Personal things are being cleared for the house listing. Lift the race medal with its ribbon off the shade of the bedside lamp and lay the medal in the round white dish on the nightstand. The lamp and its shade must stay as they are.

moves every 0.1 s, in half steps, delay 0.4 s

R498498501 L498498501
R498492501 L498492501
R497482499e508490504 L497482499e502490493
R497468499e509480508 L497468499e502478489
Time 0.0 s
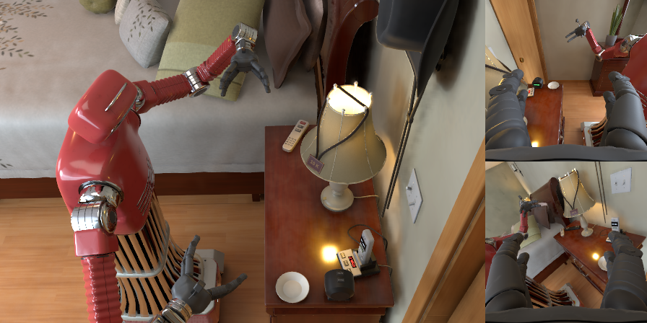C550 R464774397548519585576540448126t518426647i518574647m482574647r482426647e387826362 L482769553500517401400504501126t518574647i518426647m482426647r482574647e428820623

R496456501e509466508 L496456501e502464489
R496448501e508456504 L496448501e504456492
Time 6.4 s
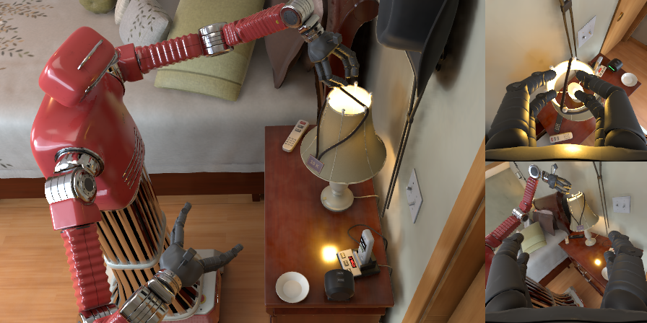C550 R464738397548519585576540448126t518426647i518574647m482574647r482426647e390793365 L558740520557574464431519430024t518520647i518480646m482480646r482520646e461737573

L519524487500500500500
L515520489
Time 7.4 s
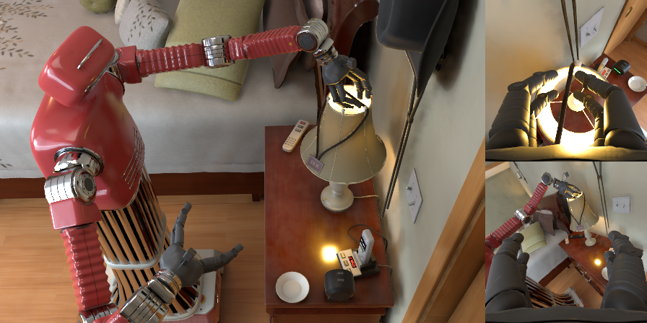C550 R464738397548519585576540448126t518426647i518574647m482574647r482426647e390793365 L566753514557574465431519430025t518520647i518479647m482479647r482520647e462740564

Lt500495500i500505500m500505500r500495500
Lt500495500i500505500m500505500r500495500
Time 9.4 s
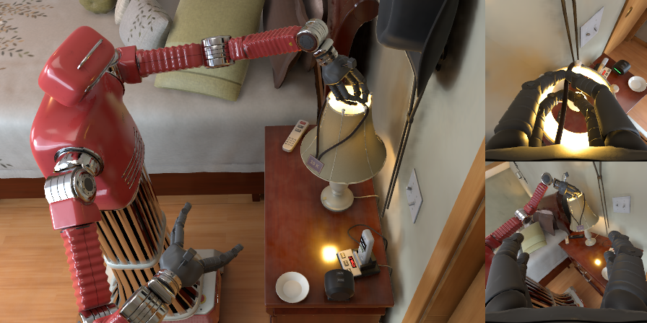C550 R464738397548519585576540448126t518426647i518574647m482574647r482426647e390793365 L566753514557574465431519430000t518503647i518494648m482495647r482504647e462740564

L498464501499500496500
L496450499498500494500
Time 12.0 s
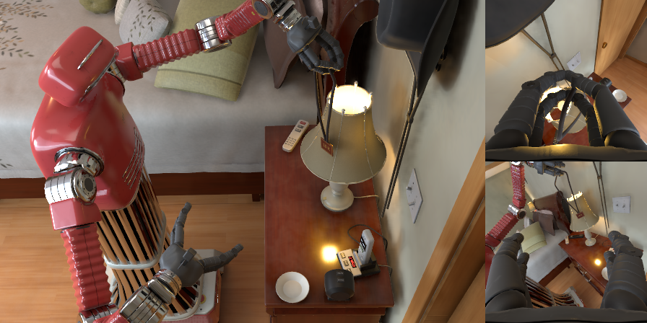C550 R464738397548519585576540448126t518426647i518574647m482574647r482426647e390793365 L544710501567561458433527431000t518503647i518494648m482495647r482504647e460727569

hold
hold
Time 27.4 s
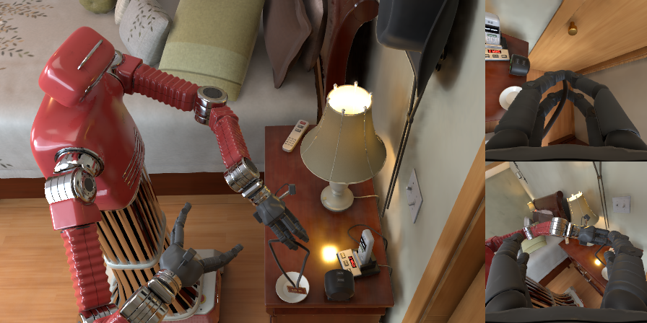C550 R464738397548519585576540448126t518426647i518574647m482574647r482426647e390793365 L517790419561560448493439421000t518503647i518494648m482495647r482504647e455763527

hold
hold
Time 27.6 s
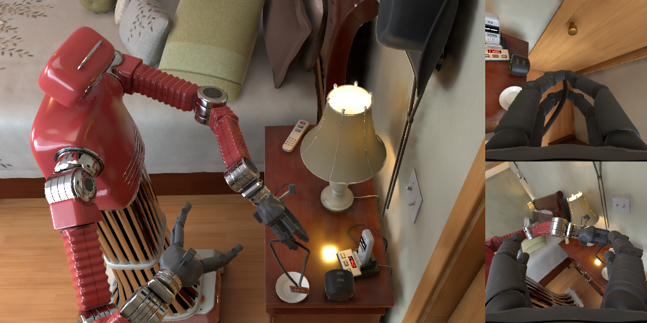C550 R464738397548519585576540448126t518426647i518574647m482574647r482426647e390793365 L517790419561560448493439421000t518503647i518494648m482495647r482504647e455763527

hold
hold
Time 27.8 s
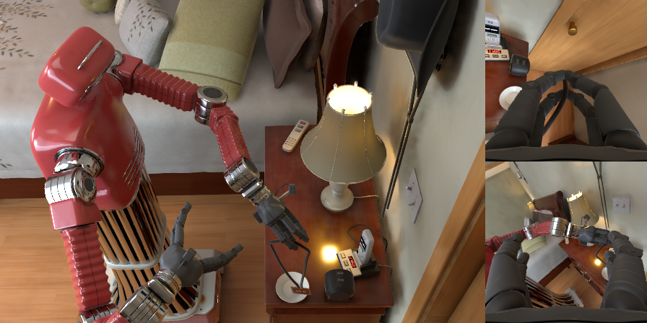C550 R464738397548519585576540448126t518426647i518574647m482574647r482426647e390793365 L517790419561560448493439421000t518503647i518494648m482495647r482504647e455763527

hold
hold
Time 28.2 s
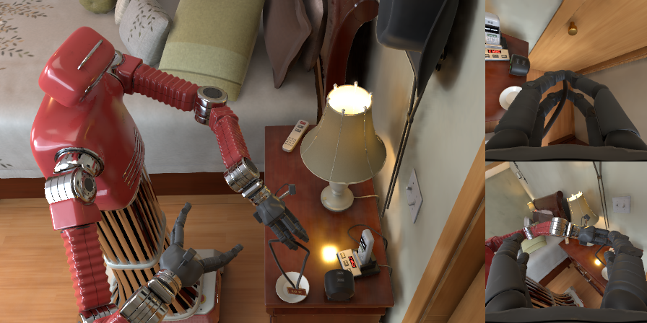C550 R464738397548519585576540448126t518426647i518574647m482574647r482426647e390793365 L517790419561560448493439421000t518503647i518494648m482495647r482504647e455763527

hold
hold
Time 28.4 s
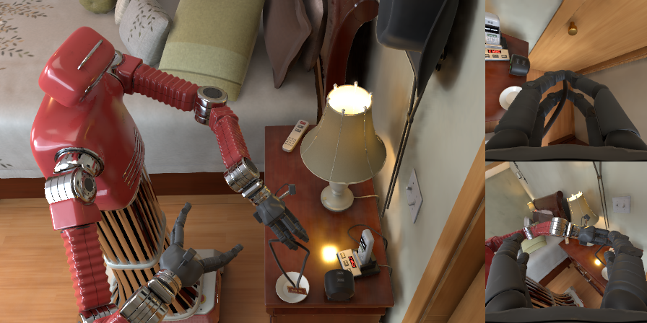C550 R464738397548519585576540448126t518426647i518574647m482574647r482426647e390793365 L517790419561560448493439421000t518503647i518494648m482495647r482504647e455763527

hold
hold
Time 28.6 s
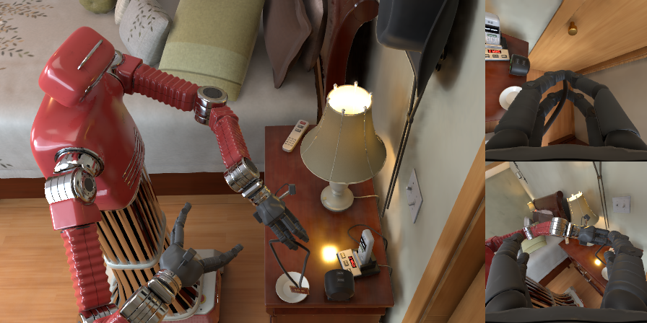C550 R464738397548519585576540448126t518426647i518574647m482574647r482426647e390793365 L517790419561560448493439421000t518503647i518494648m482495647r482504647e455763527

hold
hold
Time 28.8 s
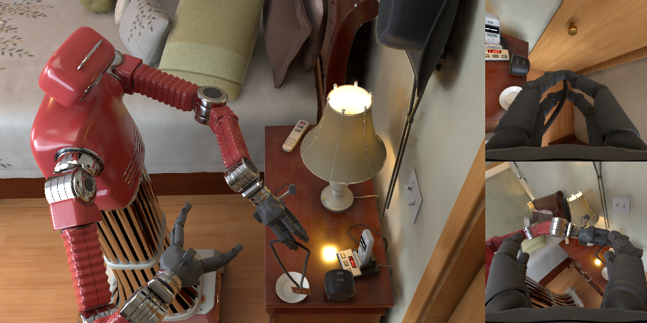C550 R464738397548519585576540448126t518426647i518574647m482574647r482426647e390793365 L517790419561560448493439421000t518503647i518494648m482495647r482504647e455763527

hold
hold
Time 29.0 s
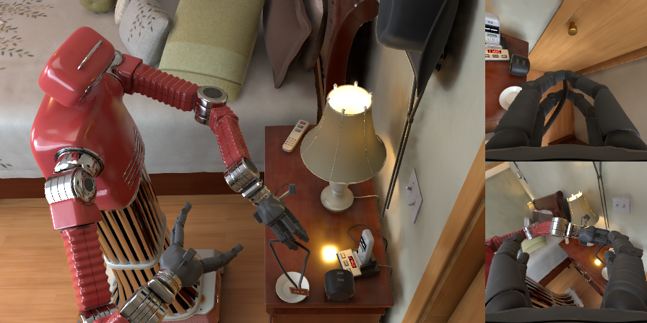C550 R464738397548519585576540448126t518426647i518574647m482574647r482426647e390793365 L517790419561560448493439421000t518503647i518494648m482495647r482504647e455763527

L498500501
L497502503
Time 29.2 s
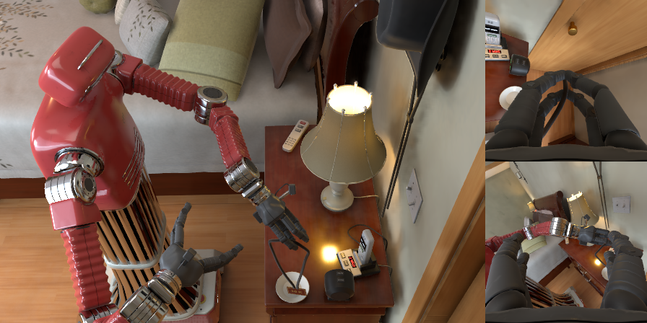C550 R464738397548519585576540448126t518426647i518574647m482574647r482426647e390793365 L517790419561560448493439421000t518503647i518494648m482495647r482504647e455763527

L495504504
L494506506
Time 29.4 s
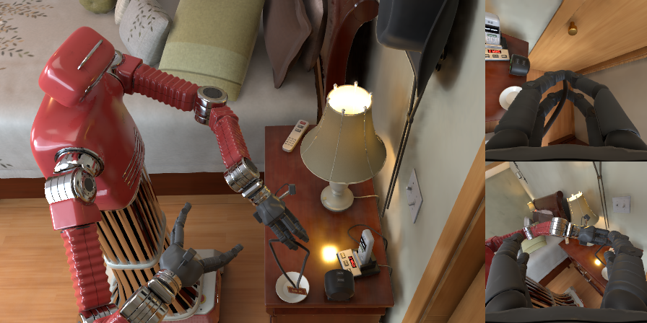C550 R464738397548519585576540448126t518426647i518574647m482574647r482426647e390793365 L517790419561560448493439421000t518503647i518494648m482495647r482504647e455763527

L493506504
L493506504
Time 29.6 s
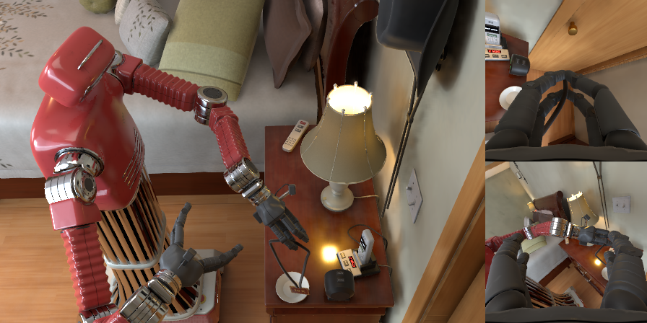C550 R464738397548519585576540448126t518426647i518574647m482574647r482426647e390793365 L516790419561560448493439421000t518503647i518494648m482495647r482504647e455763527

L493506504
L494508506
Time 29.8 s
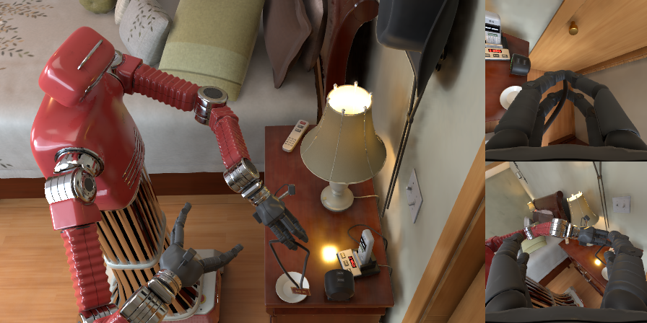C550 R464738397548519585576540448126t518426647i518574647m482574647r482426647e390793365 L516791420561560448493439421000t518503647i518494648m482495647r482504647e455764528

L494508506
L495508504
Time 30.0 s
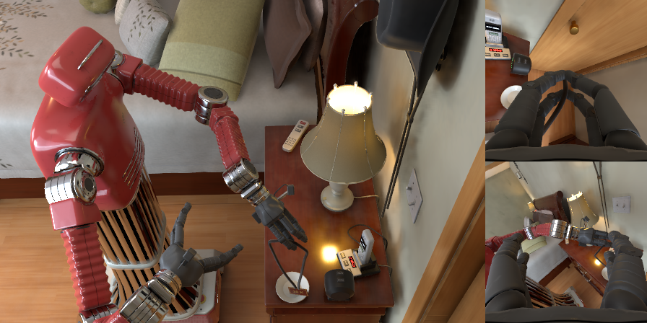C550 R464738397548519585576540448126t518426647i518574647m482574647r482426647e390793365 L515792420561560448493439421000t518503647i518494648m482495647r482504647e455765529

L496506501
L497508503
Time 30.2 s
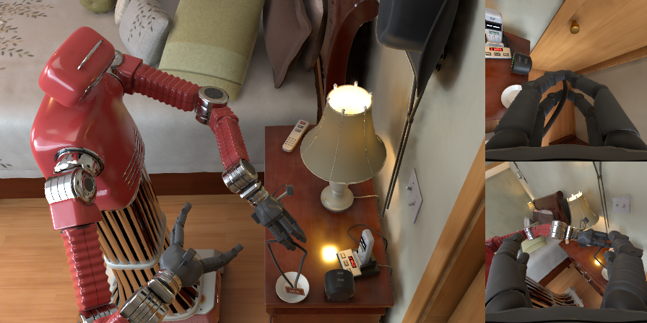C550 R464738397548519585576540448126t518426647i518574647m482574647r482426647e390793365 L515793421561560448493439421000t518503647i518494648m482495647r482504647e455766530

L496518508
L498524513
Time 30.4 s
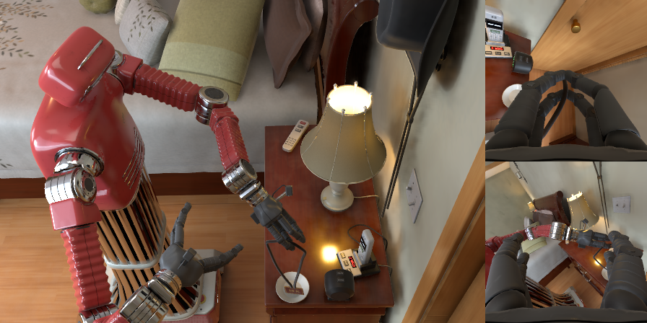C550 R464738397548519585576540448126t518426647i518574647m482574647r482426647e390793365 L514795421561560448493439421000t518503647i518494648m482495647r482504647e455766530

L501526527504502501500
L503524546507502502500
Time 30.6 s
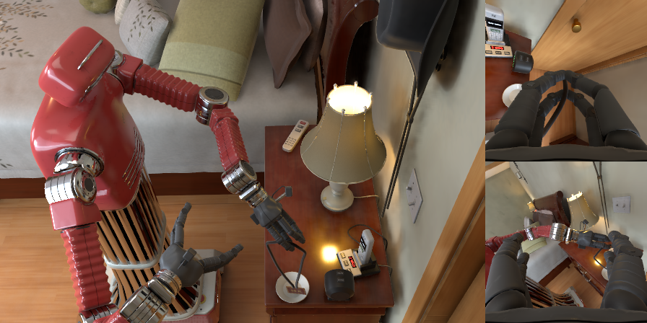C550 R464738397548519585576540448126t518426647i518574647m482574647r482426647e390793365 L514796422561560448493439421000t518503647i518494648m482495647r482504647e455767531

L504522562509500501500
L506522572511500501500
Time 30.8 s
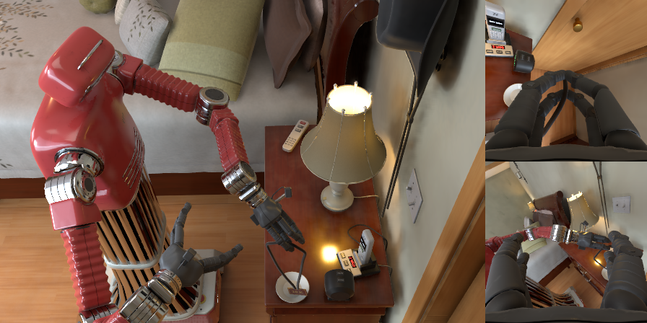C550 R464738397548519585576540448126t518426647i518574647m482574647r482426647e390793365 L514799423561560448493439421000t518503647i518494648m482495647r482504647e455769532

L506528580513502502500
L508536586513502502500
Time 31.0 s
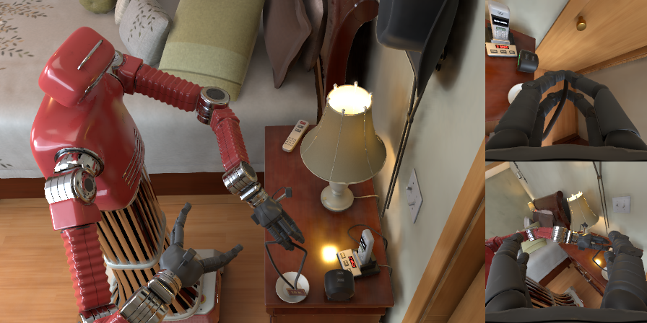C550 R464738396548519585576540448126t518426647i518574647m482574647r482426647e390793365 L515802428560562449492442419000t518503647i518494648m482495647r482504647e456770536

L509548588515502501500
L508558584516502503500
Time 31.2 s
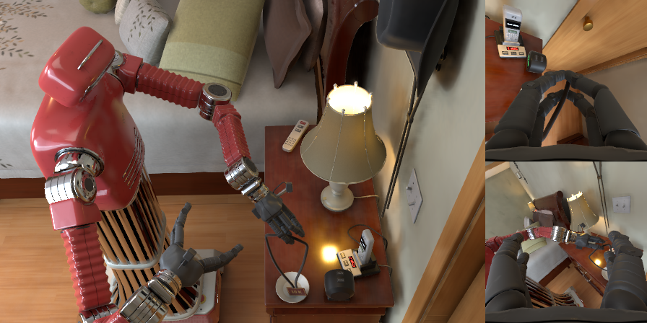C550 R464738397548519585576540448126t518426647i518574647m482574647r482426647e390793365 L515804436560564452493445417000t518503647i518494648m482495647r482504647e458771543

L506564578516502503500
L506570574516500503500
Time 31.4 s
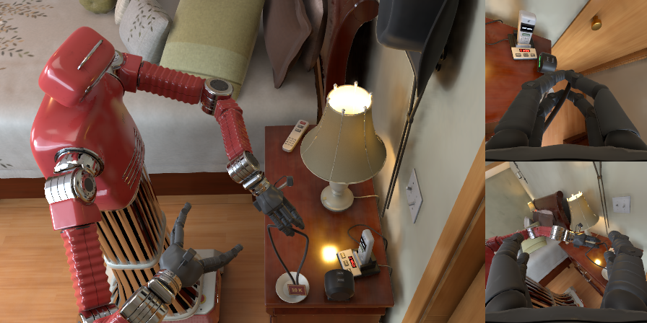C550 R464738397548519585576540448126t518426647i518574647m482574647r482426647e390793365 L516809445559567455492449414000t518503647i518494648m482495647r482504647e458772550

L502578569518500502500
L500580561517502501500
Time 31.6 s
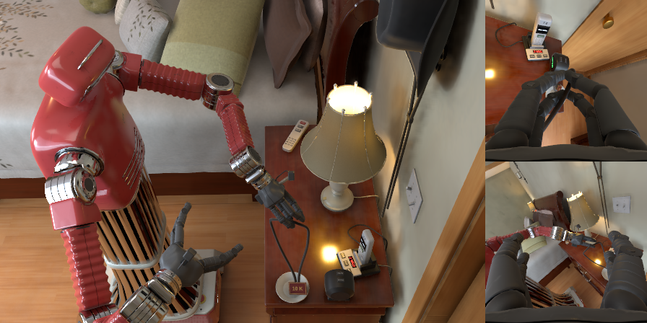C550 R464738397548519585576540448126t518426647i518574647m482574647r482426647e390793365 L517815454558570458492454412000t518503647i518494648m482495647r482504647e458774557

L495584554515502501500
L494588551516502503500
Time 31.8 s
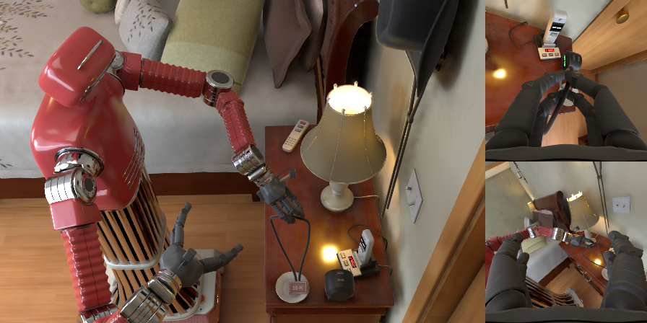C550 R464738397548519585576540448126t518426647i518574647m482574647r482426647e390793365 L518823463557573462492459409000t518503647i518494648m482495647r482504647e458776562

L500586542515502501500
L511582538515500501500
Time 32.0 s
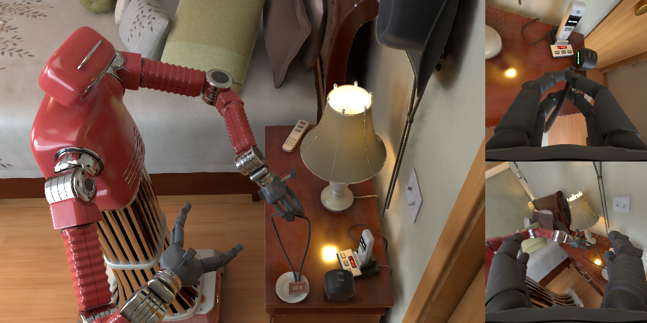C550 R464738397548519585576540448126t518426647i518574647m482574647r482426647e390793365 L518832469557575467491465407000t518503647i518494648m482495647r482504647e456779566

L523574530511500502500
L532566525509502501500
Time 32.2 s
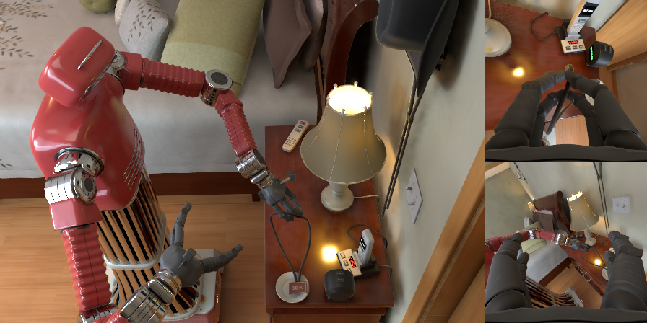C550 R464738397548519585576540448126t518426647i518574647m482574647r482426647e390793365 L518842475556577470491470405000t518503647i518494648m482495647r482504647e455782568

L527558518506502500500
L519550513504500501500
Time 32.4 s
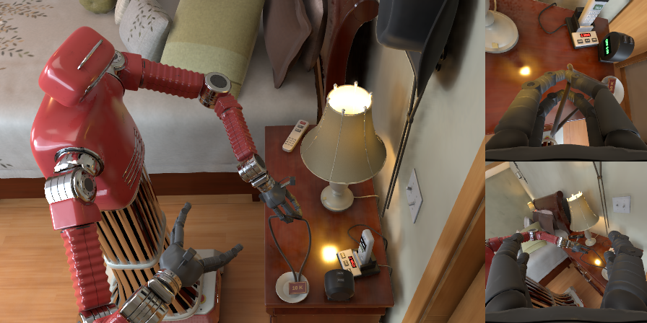C550 R464738397548519585576540448126t518426647i518574647m482574647r482426647e390793365 L519852480556579475491476403000t518503647i518494648m482495647r482504647e454785567

L508542506
L503532503502500499500
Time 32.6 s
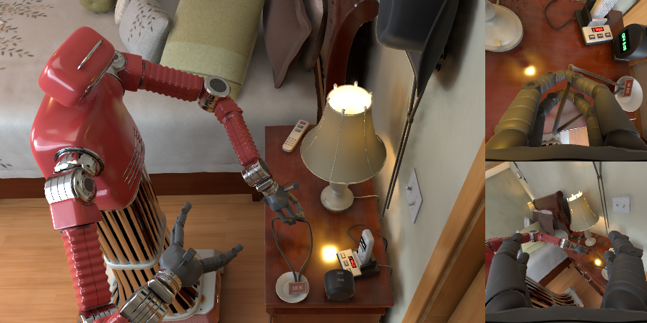C550 R464738397548519585576540448126t518426647i518574647m482574647r482426647e390793365 L522860482555580477490479403000t518503647i518494648m482495647r482504647e453787565

L500518500
L498510501
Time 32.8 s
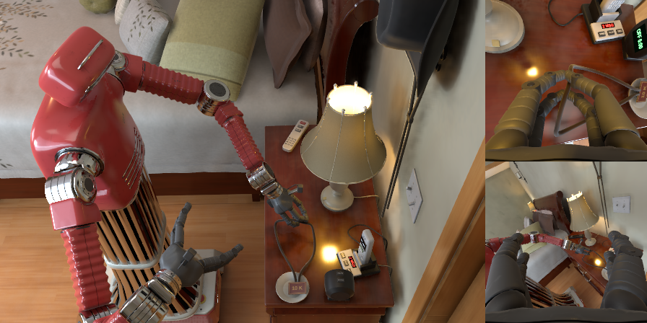C550 R464738397548519585576540448126t518426647i518574647m482574647r482426647e390793365 L525866484555581478490481402000t518503647i518494648m482495647r482504647e452789562

hold
hold
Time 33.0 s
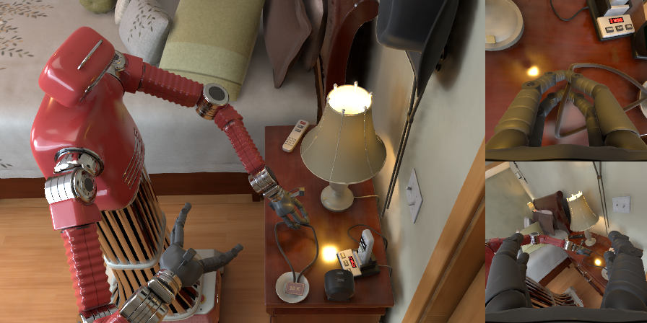C550 R464738397548519585576540448126t518426647i518574647m482574647r482426647e390793365 L525870484555581479490481402000t518503647i518494648m482495647r482504647e451791560

hold
Lm500517490r500483490
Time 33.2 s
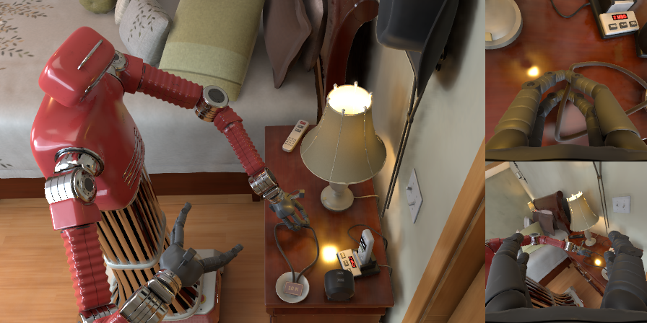C550 R464738397548519585576540448126t518426647i518574647m482574647r482426647e390793365 L525871484555581479490481402000t518503647i518494648m482495647r482504647e451792559

Lm500494500r500506500
Lr500506500
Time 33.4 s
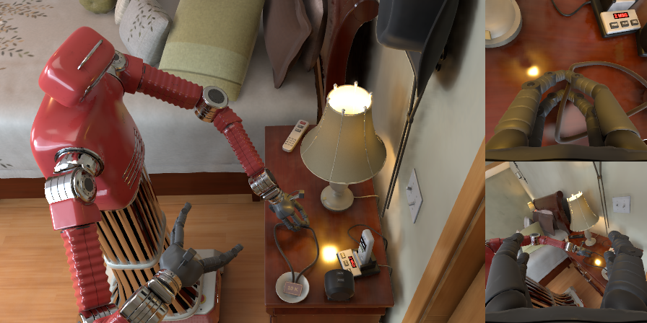C550 R464738397548519585576540448126t518426647i518574647m482574647r482426647e390793365 L525872484555581479490481402000t518503647i518494648m482495647r482504647e451792559

Lm500493499r500507499
Lm500493499r500507499
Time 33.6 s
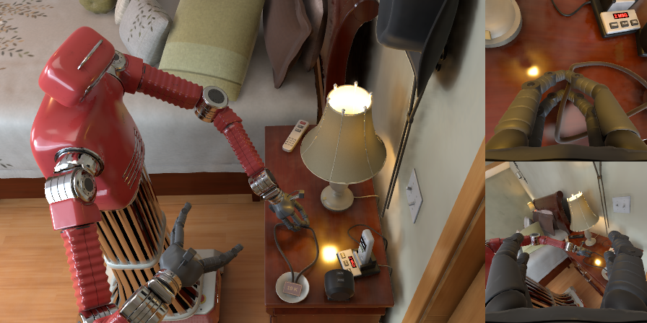C550 R464738397548519585576540448126t518426647i518574647m482574647r482426647e390793365 L525871484555581479490481402000t518503647i518494648m482495648r482504647e451792559

Lm500493499r500507499
Lm500491500r500509500
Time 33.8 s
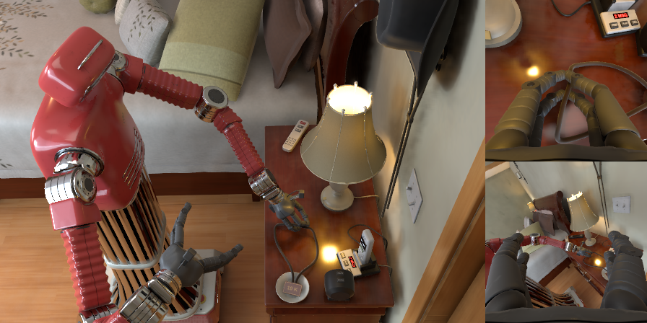C550 R464738397548519585576540448126t518426647i518574647m482574647r482426647e390793365 L525871484555581479490481402000t518503647i518494648m482491647r482508647e451792560

Lm500490501r500510501
Lm500489501r500511501
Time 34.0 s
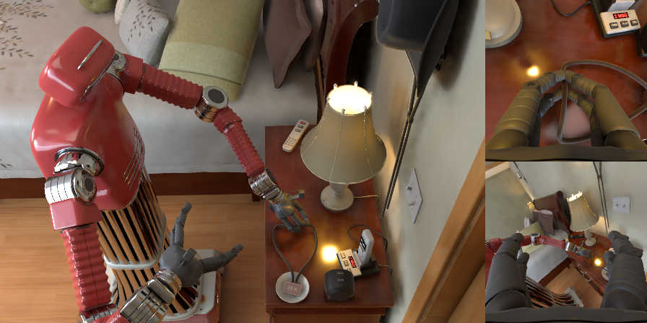C550 R464738397548519585576540448126t518426647i518574647m482574647r482426647e390793365 L525871484555581479490481402000t518503647i518494648m482488646r482511646e451792560

Lm500489501r500511501
Lm500489500r500511500
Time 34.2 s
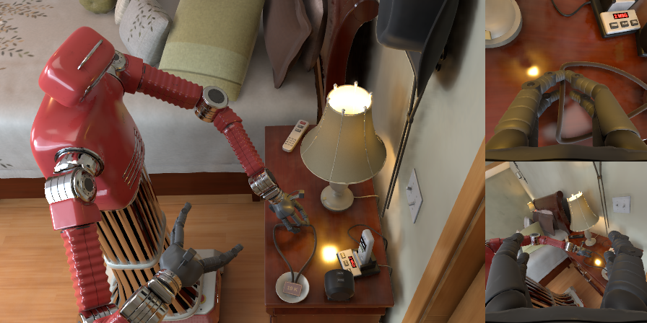C550 R464738397548519585576540448126t518426647i518574647m482574647r482426647e390793365 L525871484555581479490481402000t518503647i518494648m482483646r482516646e451792560

Lm500489500r500511500
Lt500476484i500536475m500493500r500507500
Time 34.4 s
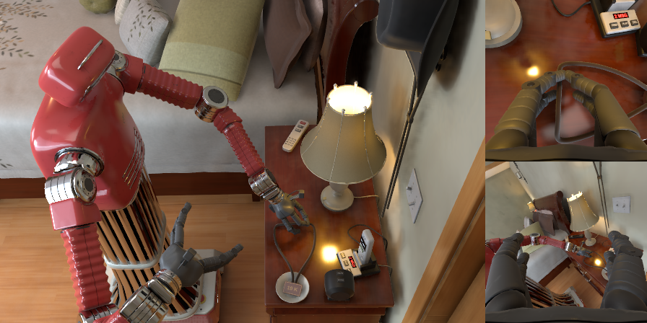C550 R464738397548519585576540448126t518426647i518574647m482574647r482426647e390793365 L525871484555581479490481402000t518503647i518494648m482477647r482522647e451792560

L498494501t500509498i500497497m500519499r500482499
L496490501t500517499i500486499m500518499r500483499
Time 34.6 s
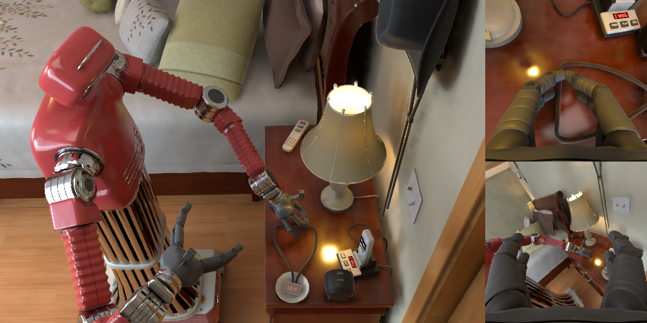C550 R464738397548519585576540448126t518426647i518574647m482574647r482426647e390793365 L525871484555581479490481402000t518503647i518494648m482470647r482529647e451792560

L491480503t500519500i500482500m500511499r500490499e507488514
L483468506t500517501i500481502m500497500r500503500
